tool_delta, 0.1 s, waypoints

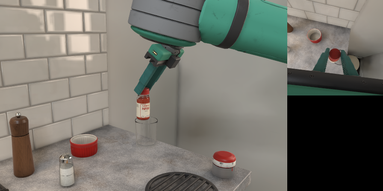R -1 187 865, -46 82 33, 59 0 81, 38. Camera 399, 0 24 97, 100 0 0

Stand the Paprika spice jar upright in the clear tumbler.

R510535507499500500490
